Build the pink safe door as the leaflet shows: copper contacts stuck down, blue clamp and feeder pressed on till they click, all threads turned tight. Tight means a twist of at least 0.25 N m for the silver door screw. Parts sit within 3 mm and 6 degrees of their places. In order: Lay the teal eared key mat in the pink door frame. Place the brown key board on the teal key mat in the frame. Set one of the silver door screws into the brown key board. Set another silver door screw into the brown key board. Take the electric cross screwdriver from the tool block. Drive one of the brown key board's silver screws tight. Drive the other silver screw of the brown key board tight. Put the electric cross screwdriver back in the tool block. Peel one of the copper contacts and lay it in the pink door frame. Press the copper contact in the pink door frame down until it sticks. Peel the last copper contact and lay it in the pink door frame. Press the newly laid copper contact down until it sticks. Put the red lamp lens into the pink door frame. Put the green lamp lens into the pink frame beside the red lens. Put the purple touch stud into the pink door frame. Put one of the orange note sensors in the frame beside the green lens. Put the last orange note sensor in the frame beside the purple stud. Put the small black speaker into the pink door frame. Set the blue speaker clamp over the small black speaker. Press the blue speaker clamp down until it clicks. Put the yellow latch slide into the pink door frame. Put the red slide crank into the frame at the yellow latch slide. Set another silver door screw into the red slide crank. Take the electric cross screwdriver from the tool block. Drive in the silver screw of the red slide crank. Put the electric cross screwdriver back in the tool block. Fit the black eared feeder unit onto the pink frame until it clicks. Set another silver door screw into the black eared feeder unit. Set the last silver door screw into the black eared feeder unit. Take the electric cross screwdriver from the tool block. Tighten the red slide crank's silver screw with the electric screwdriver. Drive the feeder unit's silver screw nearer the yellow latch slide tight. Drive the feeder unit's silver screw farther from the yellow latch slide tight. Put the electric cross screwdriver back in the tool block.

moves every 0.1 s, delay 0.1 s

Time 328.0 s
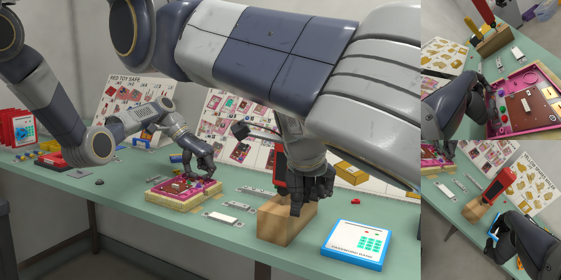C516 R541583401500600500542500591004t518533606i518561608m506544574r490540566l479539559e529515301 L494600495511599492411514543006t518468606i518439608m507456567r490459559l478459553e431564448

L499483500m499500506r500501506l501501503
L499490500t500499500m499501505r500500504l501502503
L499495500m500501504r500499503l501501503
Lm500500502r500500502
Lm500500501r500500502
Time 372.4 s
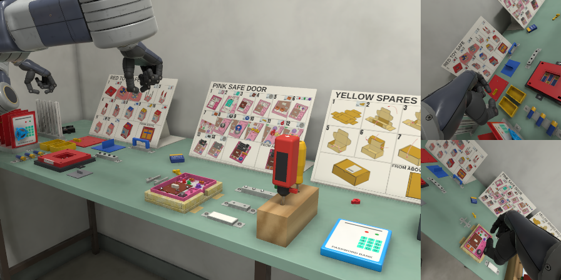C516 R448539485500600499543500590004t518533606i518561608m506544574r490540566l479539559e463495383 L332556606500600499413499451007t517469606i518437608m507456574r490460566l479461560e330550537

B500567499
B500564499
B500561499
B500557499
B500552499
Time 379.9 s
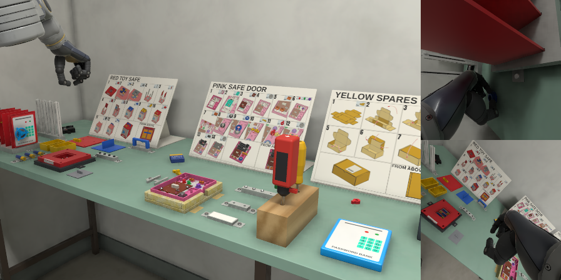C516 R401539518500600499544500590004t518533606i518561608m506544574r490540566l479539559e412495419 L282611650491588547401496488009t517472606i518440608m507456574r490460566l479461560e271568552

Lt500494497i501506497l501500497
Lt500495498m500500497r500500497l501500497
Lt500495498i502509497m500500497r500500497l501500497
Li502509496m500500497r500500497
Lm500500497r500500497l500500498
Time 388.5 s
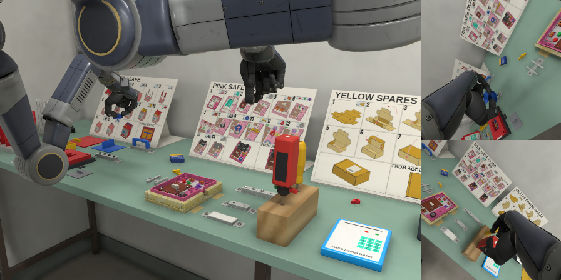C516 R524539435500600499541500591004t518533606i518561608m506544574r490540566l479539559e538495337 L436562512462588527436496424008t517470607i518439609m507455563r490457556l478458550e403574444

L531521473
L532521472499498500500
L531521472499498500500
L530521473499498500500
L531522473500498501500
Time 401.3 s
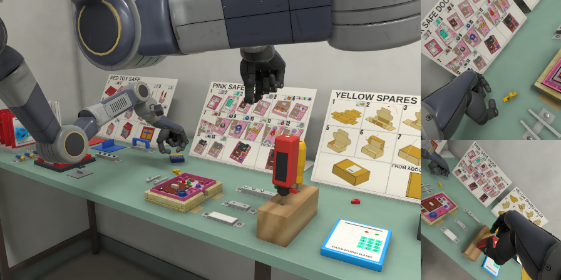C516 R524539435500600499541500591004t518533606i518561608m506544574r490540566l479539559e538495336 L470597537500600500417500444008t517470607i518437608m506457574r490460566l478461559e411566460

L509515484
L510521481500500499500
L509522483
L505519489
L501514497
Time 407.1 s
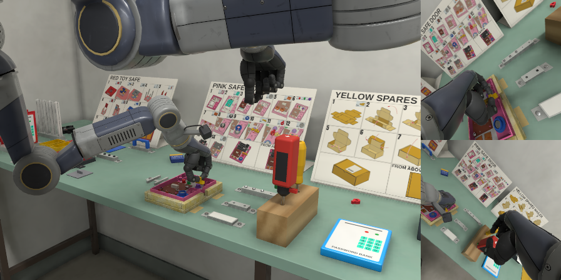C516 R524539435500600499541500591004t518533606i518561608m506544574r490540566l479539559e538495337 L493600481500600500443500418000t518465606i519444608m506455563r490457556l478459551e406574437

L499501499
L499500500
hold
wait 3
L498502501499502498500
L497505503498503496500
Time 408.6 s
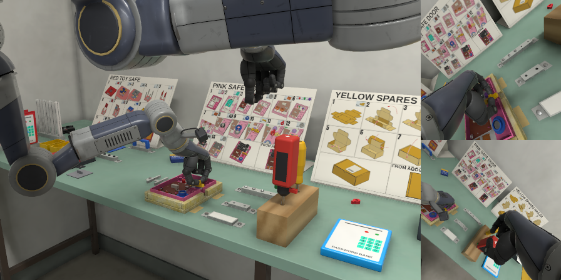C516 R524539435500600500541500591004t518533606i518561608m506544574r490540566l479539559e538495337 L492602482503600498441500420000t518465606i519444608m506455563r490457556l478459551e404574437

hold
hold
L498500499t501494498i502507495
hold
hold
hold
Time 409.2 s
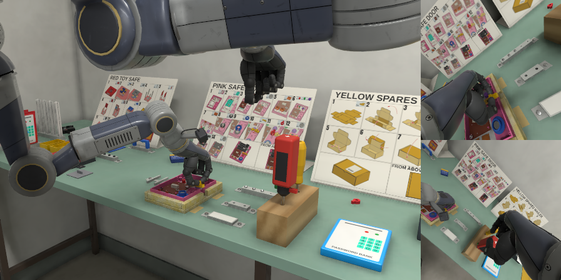C516 R524539435500600500541500591004t518533606i518561608m506544574r490540566l479539559e538495337 L493602481503600498441500420000t518465606i520444608m506455563r490457556l478459551e404574437

hold
L499500499502499501500
L499500498505498503500
L499500498504498503500
L499500499
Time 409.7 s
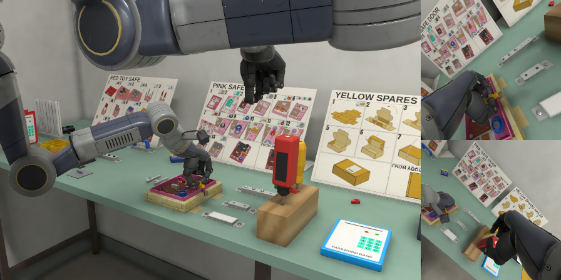C516 R524539435500600500541500591004t518533606i518561608m506544574r490540566l479539559e538495337 L492602481500600502442502419000t518465606i520444608m506455563r490457556l478459551e404574437

L499501500
L499501501
L499501501
hold
hold
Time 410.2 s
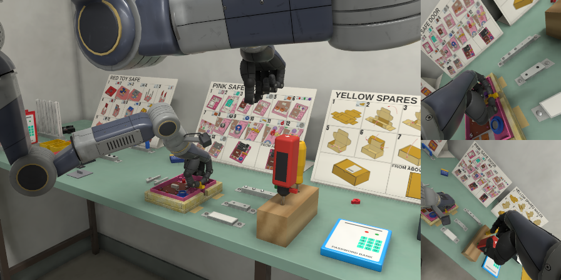C516 R524539435500600500541500591004t518533606i518561608m506544574r490540566l479539559e538495337 L493603481500600503442502418000t518465606i520444607m506455563r490457556l478459551e404574437

L498501499
L498501498
L498501498
hold
L499501500
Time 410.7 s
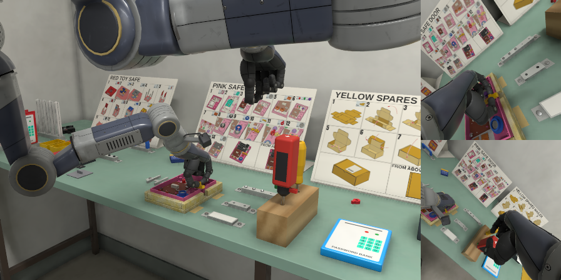C516 R524539435500600499541500591004t518533606i518561608m506544574r490540566l479539559e538495337 L492603481500600503443502418000t518465606i520444607m506455563r490457556l478459551e404574437

L500502500
L500502500
hold
L498502499
hold
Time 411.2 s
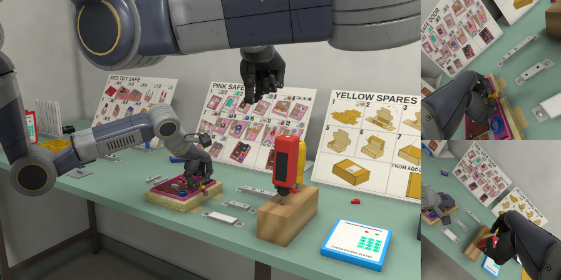C516 R523539435500600500541500591004t518533606i518561608m506544574r490540566l479539559e538495337 L493603481500600503442502418000t517465606i520444607m506455563r490457556l478459551e404574437

L498502498
hold
L498502499
L499503499
L499503500
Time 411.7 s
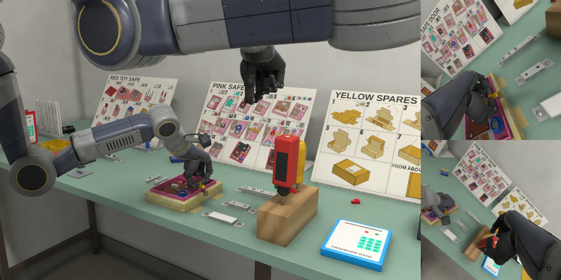C516 R524539435500600500541500591004t518533606i518561608m506544574r490540566l479539559e538495337 L492603481500600503443502418000t518465606i520444607m506455563r490457556l478459551e404574437

L499503499
L499504499
L499506499
L498507499
L498507499
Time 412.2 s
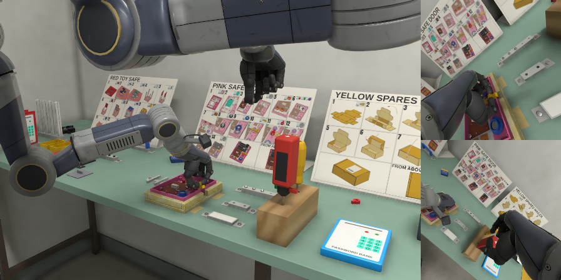C516 R523539435500600500541500591004t518533606i518561608m506544574r490540566l479539559e538495337 L493604482501600503443503418001t517466606i520445607m506455563r490457556l478459551e404574437

L498507499
hold
Lt503493498i500506498
hold
L497505499
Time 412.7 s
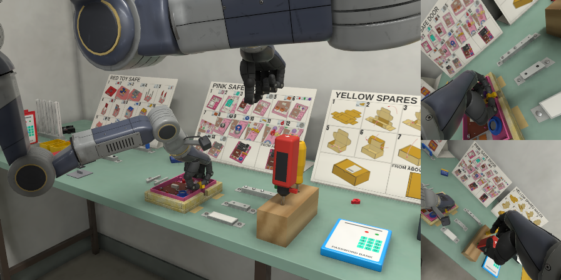C516 R524539435500600500541500591004t518533606i518561608m506544574r490540566l479539559e538495337 L493605481501600503443503418001t518466606i519445607m506455563r490457556l478459551e404574437

hold
hold
hold
L498502500
L498500500
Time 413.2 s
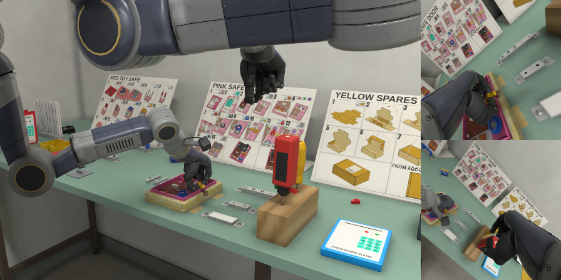C516 R524539435500600500541500591004t518533606i518561608m506544574r490540566l479539559e538495337 L492605481500600503443503418000t519465606i519444607m506455563r490457556l478459551e404575437

L498498499
L499496499
L499494499
L499493500
L498494500
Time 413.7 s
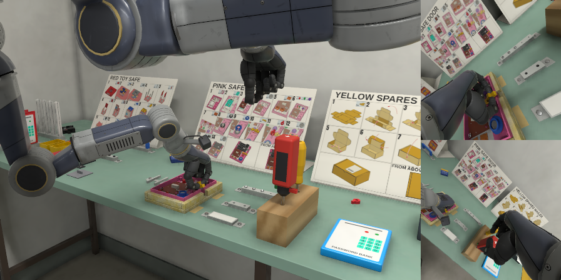C516 R524539435500600499541500591004t518533606i518561608m506544574r490540566l479539559e538495337 L492603481500600503442502418000t519465607i519444608m506455563r490457556l478459551e404574437

L498494500
L499496500
L500497500
Lt500493496
hold
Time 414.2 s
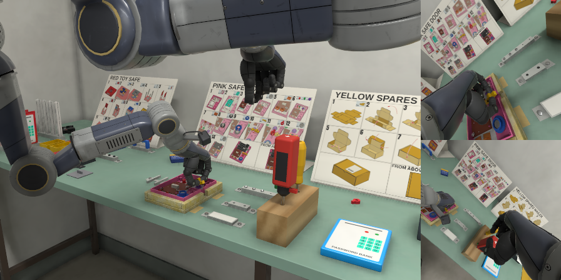C516 R524539435500600500541500591004t518533606i518561608m506544574r490540566l479539559e538495337 L492601481500600503442502418000t519465607i519444608m506455563r490457556l478459551e405574437

hold
hold
hold
L498501500500505501500
L498501500499509502500
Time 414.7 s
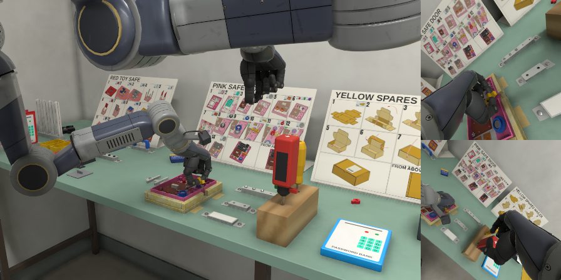C516 R524539435500600500541500591004t518533606i518561608m506544574r490540566l479539559e538495337 L492602481499600503438501421000t519465607i519444608m506455563r490457556l478459551e404574437

L498501500499506501500
hold
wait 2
L499499499
L500499499501501500500
hold
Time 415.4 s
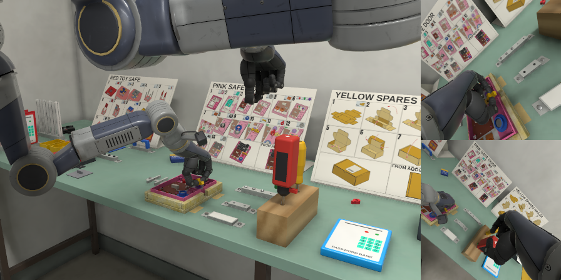C516 R524539435500600500541500591004t518533606i518561608m506544574r490540566l479539559e538495337 L492602481498600503435501424000t519465607i519444608m506455563r490457556l478459551e404574437

L499499500500500500500
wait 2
L499500500
L499501499
L499501499
L499502499
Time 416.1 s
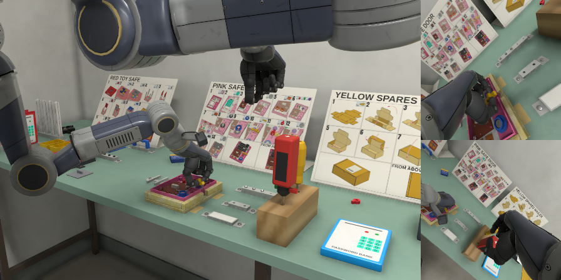C516 R524539435500600500541500591004t518533606i518561608m506544574r490540566l479539559e538495337 L492602481498600502436501424000t519465607i519444608m506455563r490457556l478459551e404574437

L499501500
L499501501
hold
L499500500
L499500499t499493496
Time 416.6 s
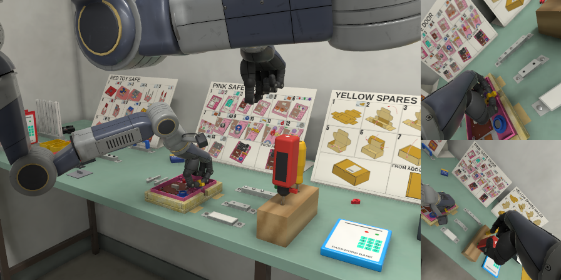C516 R524539435500600500541500591004t518533606i518561608m506544574r490540566l479539559e538495337 L492603482498600502436501424000t519465607i519444608m506455563r490457556l478459551e404574437

L498500498
hold
hold
L499500500
hold
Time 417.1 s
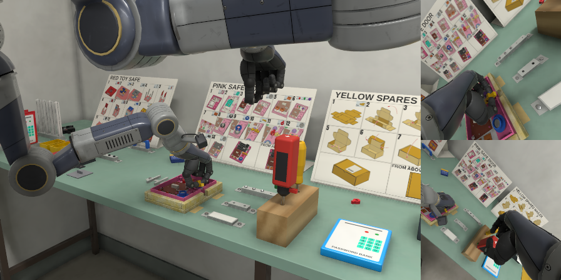C516 R524539435500600500541500591004t518533606i518561608m506544574r490540566l479539559e538495337 L492603481498600502435501424000t518465606i519444608m506455563r490457556l478459551e404574437

L500500501
L500500501
hold
L498500499
hold
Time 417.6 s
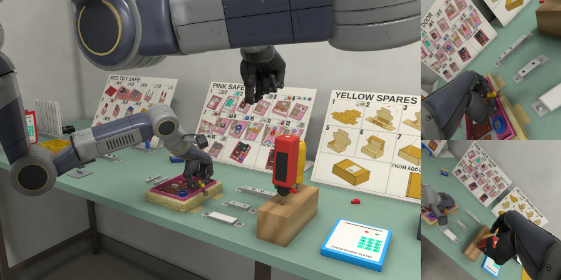C516 R524539435500600500541500591004t518533606i518561608m506544574r490540566l479539559e538495337 L492604481498600502436501424000t518465606i519444608m506455563r490457556l478459551e404574437

L498500498
hold
L499500500
L499500501
L499501501
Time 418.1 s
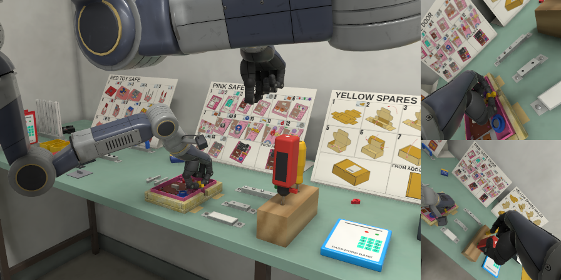C516 R524539435500600500541500591004t518533606i518561608m506544574r490540566l479539559e538495337 L492604481498600502435501424000t518465606i519444608m506455563r490457556l478459551e404574437

hold
L499501500
L499502500
L499503499
L498504499
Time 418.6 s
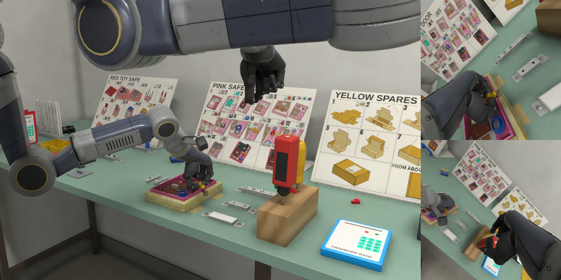C516 R524539435500600500541500591004t518533606i518561608m506544574r490540566l479539559e538495337 L492605481498600503436501424000t518465606i519445607m506455563r490457556l478459551e403574437

L498504499
L498504500
Lt501494498
hold
hold
hold
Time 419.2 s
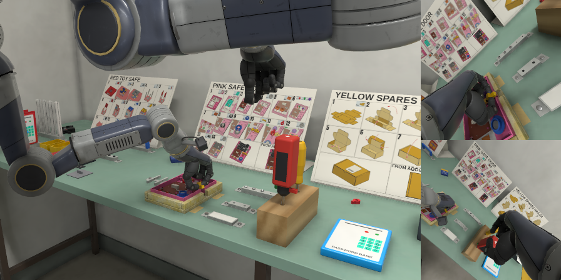C516 R524539435500600500541500591004t518533606i518561608m506544574r490540566l479539559e538495337 L492605482499600503435501424000t518466606i519445607m506455563r490457556l478459551e403575437

L498502499
L497501499
L498499499
L498497499
L498494499
L498493500
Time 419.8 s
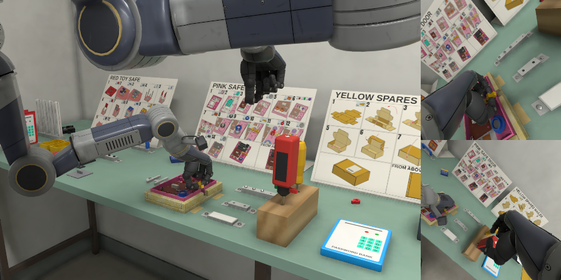C516 R524539435500600500541500591004t518533606i518561608m506544574r490540566l479539559e538495337 L492603481498600502435501424000t518465606i519444608m506455563r490457556l478459551e403575437

L499493500
L499494500
L499494500
L499494500
L499495500
